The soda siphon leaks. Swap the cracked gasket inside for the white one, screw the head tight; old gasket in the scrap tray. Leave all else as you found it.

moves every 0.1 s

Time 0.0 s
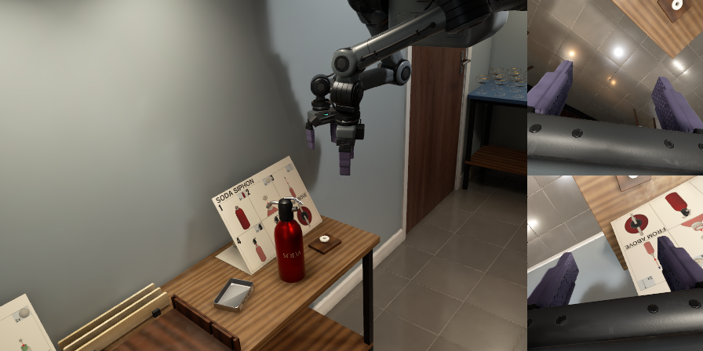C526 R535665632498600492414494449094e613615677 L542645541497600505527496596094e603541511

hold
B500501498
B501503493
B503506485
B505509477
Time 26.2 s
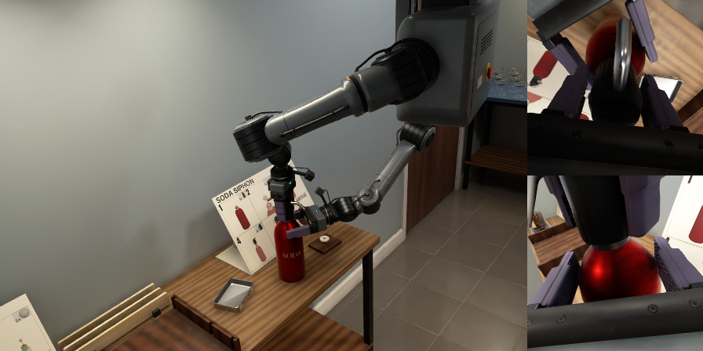C526 R492704561403508479479500598087e613653606 L495693561500600500457500410063e483599494

hold
hold
L500498500
L500490500500502500500e497490501
L499480500500505500500e493477502
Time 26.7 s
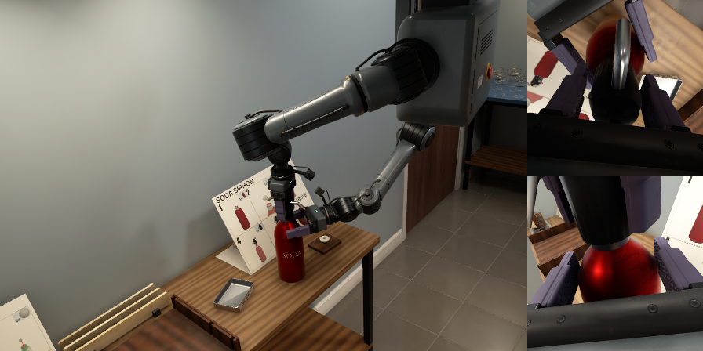C526 R492704561403508479479500598087e613652606 L496691561500600500456500410063e483598494

L499469500500510500500e490463503
L500463500500515500500e491458505
L500465500500518500500e494462504
L500473500500521500500e496466502
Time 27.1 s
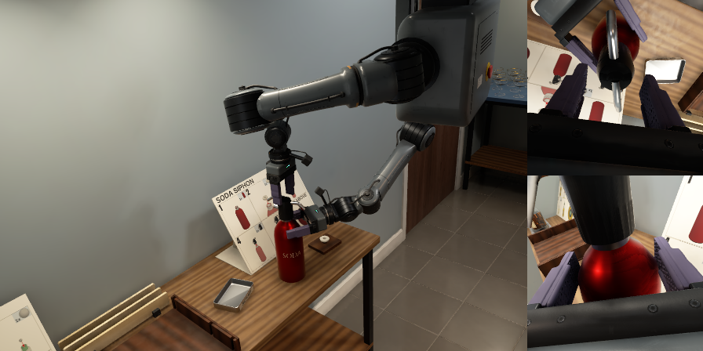C526 R492704561403508479479500598087e613652606 L495676562500600501438500421063e479581495

L500485500499533499500e498475504
L500495500499545499500e499487505
Re498499501 L501500500500549500500e500492503
L501500499500550500500
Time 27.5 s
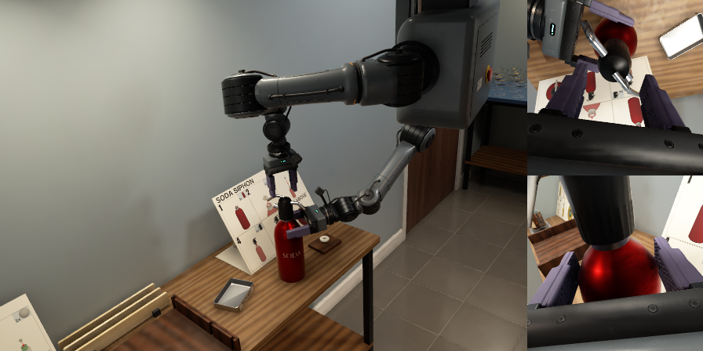C526 R492704561403508479479500598087e613653607 L495672561500600500404500472063e479574496

L500500500500550500500
L500502500500550500500e500492504
L500500501500551500500
L500499500500551500500
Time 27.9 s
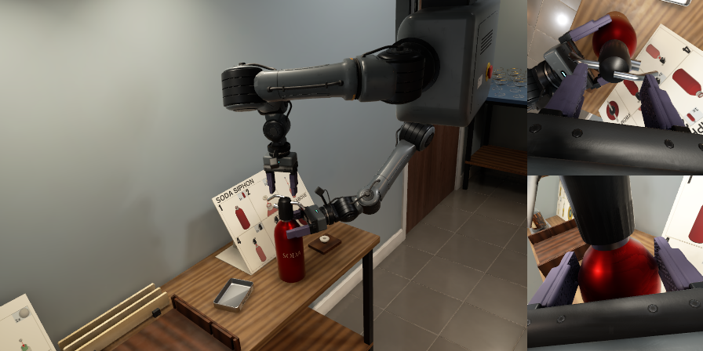C526 R492704561403508479479500598087e612652606 L495672562500600500412500548063e479570498

L500500500500550500500
L500500500500550500500
L500500500500550500500
L500500500500550500500
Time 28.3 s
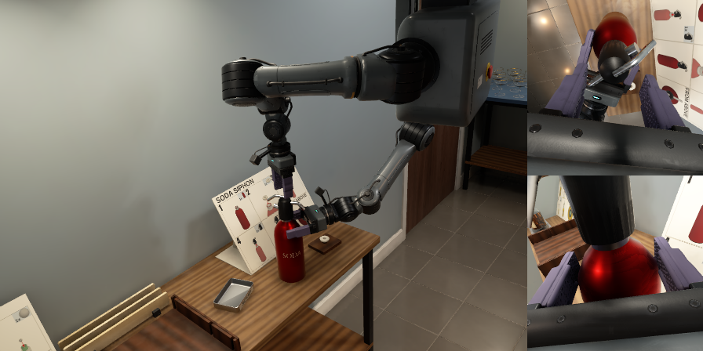C526 R492704561403508479479500598087e612652606 L495672561500600500471500596063e479567499

L501500500500551500500
L500500500500551500500e501491504
L500499500500550500500
L500500500500550500500e501488504
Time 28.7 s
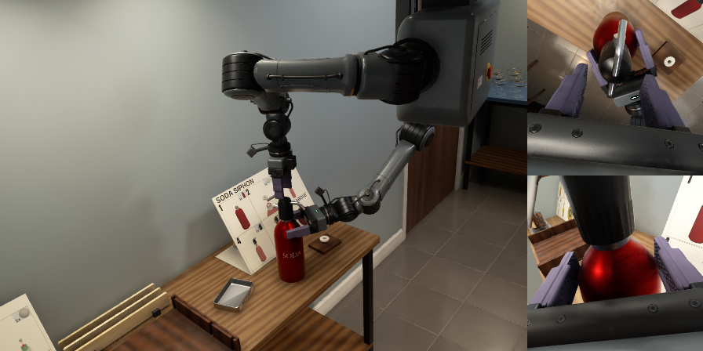C526 R492704561403508479479500598087e612652606 L495672561500600500547500588063e479564501

L500500500500550500500
L500500500500550500500e500500500
L500500500500550499500
L500500500500551499500e500501499
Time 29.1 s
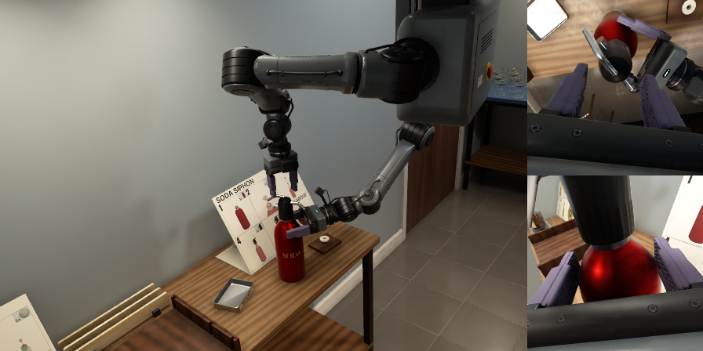C526 R492704561403508479479500598087e612652606 L495672561500600500595500530063e480561502

L500500501500551500500e500501500
L500500500500550500500
L500500500500550500500e499501497
L500500500500550500500
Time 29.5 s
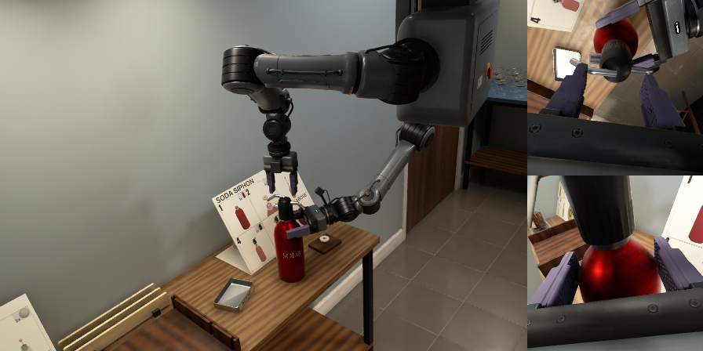C526 R492704561403508479479500598087e612652606 L495672562500600500589500454063e480562502

L500500500500550500500e500498500
L500499501500551500500
L500500500500551500500
L500502500500548500500
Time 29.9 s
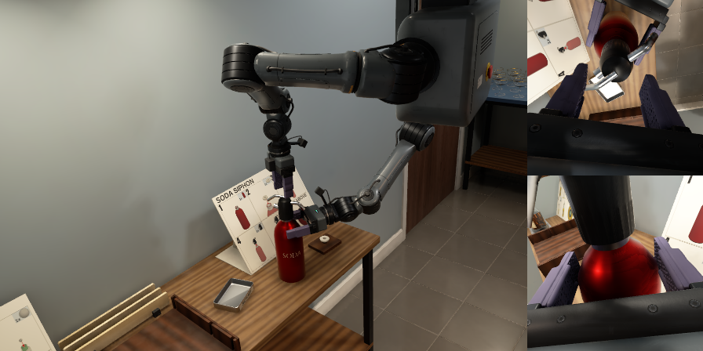C526 R492704561403508479479500598087e612652606 L495672561499600500531500405063e480560503

L500511500500537500500
L500523500500525500500
L500534500500519499500
L501540500500517499500e503514521
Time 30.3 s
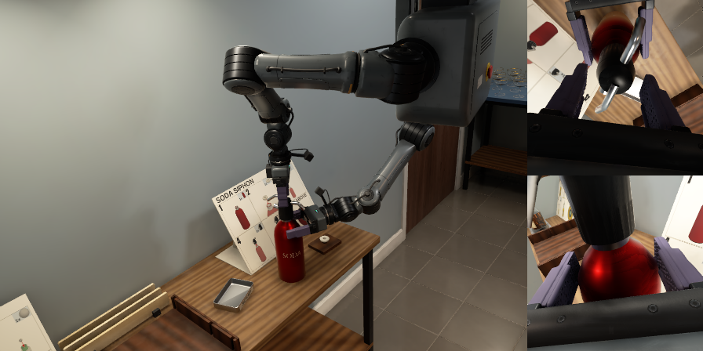C526 R492704561403508479479500598087e612652606 L495682562500600500486500401063e480563507

L501534500500512500500e506502527
L500522500500507501500e507496525
L499510500e504496513
Le501499503
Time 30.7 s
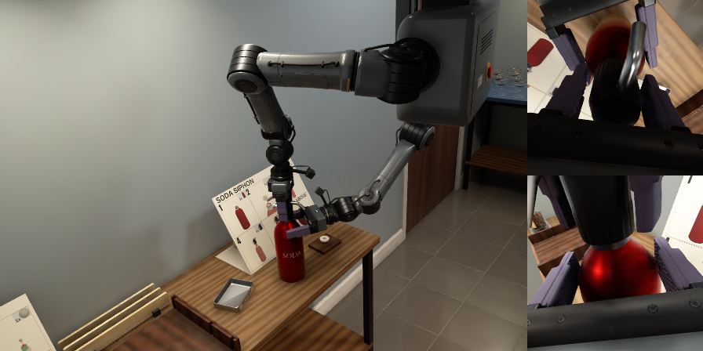C526 R492704561403508479479500598087e612652606 L495693562500600500473500404063e483564517

L500500499
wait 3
L500500500500500500460
L500500500500500500460
L500500500500500500460
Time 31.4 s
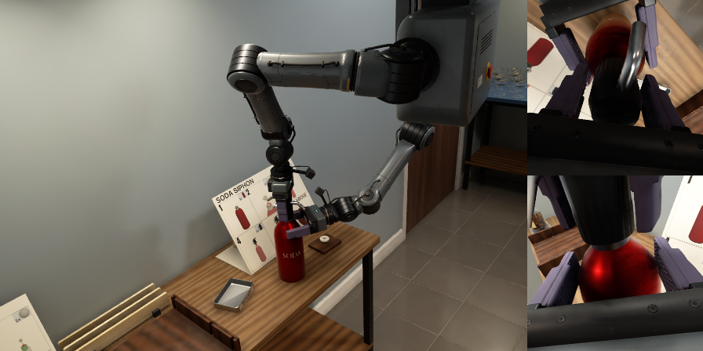C526 R492704561403508479479500598087e612652606 L495692561500600500474500404063e482564517

hold
hold
L500500500500500500460
L500500500500500500490
L500500500500500500490
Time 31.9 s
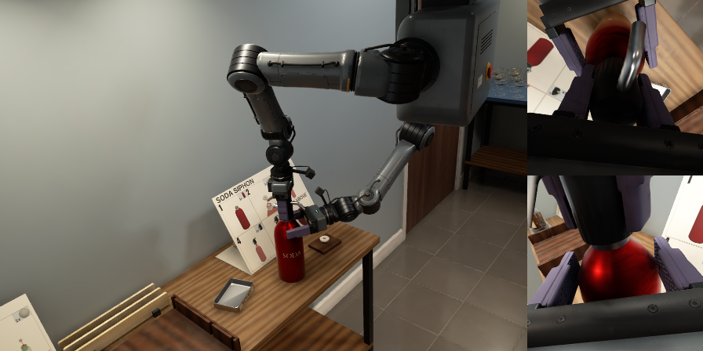C526 R492704561403508479479500598087e612652606 L495692561500600500474500404048e482564517

L500500501500488500490e496511489
L500500501500466500500e491525475
L501500500501452500500e493530474
L500500500501448500500e496529477
